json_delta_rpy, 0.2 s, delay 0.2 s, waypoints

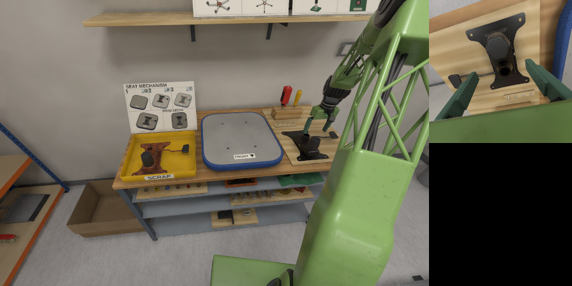R 794 -249 941, 0 0 -100, -22 97 0, 99. Base. Camera 22 202 1535, 72 8 -69, 11 -99 0

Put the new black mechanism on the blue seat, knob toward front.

{"arm": {"position": {"x": 0.2, "y": 1.3, "z": 0.0}, "rotation": {"roll": -0.1, "pitch": 0.0, "yaw": -0.4}}, "base": {"forward": -0.6, "left": 2.2, "turn_left": 0.2}}
